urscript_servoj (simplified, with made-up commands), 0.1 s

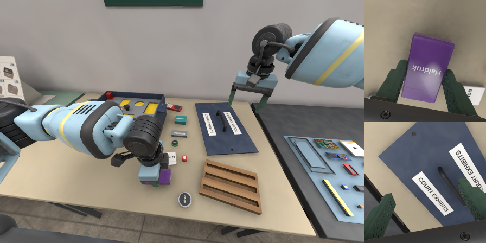R joints 133 29 -95 76 -78 96 -118, 592 -184 1034, 0 0 -100, 26 97 0, 88. L joints 116 35 -94 128 85 -87 8, 371 111 887, 0 0 -100, 100 10 0, 49. Torso joints 395. Base. Head 6 43. Camera 201 8 1304, 73 7 -68, 10 -100 0
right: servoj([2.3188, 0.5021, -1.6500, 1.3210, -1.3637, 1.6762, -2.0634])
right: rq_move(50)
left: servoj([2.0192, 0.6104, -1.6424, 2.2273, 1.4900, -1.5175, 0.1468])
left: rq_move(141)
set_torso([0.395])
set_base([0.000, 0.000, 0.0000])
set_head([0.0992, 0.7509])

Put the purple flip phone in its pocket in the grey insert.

right: servoj([2.3119, 0.5270, -1.6489, 1.5060, -1.3587, 1.6388, -1.8978])
right: rq_move(111)
left: servoj([2.1007, 0.6272, -1.6012, 2.1749, 1.5967, -1.5483, 0.1782])
left: rq_move(163)
set_torso([0.394])
set_head([0.0976, 0.7508])
